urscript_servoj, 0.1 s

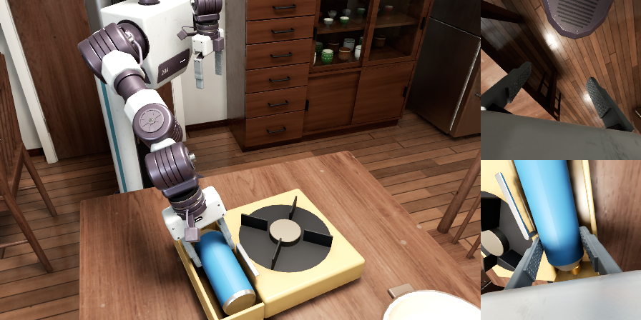R joints -58 136 4 54 -14 49 -11, 614 -571 64, 30 10 -95, -60 -75 -27, 65. L joints 139 0 -95 120 -57 38 -140, 304 -60 192, 0 0 -100, 0 100 0, 104. Torso joints 511. Camera 917 -1046 697, -37 73 -58, 89 46 0
servoj([-1.0186, 2.3795, 0.0651, 0.9499, -0.2404, 0.8578, -0.1890]) # right
rq_move(96) # right
servoj([2.4197, 0.0020, -1.6583, 2.1008, -0.9952, 0.6653, -2.4473]) # left
rq_move(0) # left
set_torso([0.511])

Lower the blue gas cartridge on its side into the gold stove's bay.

servoj([-1.0125, 2.3775, 0.0641, 0.9592, -0.2405, 0.8470, -0.1904]) # right
rq_move(132) # right
servoj([2.4196, 0.0023, -1.6579, 2.1019, -0.9951, 0.6649, -2.4464]) # left
